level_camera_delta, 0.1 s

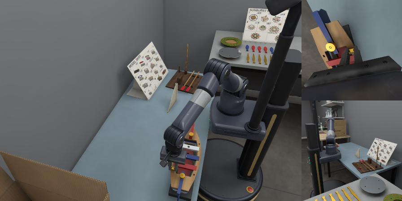R 65 907 593, 0 100 0, -96 0 29, 15. Base. Camera 1788, -3 64 77, 100 4 0

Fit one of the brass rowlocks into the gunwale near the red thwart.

R500501500500500500519 B500500500
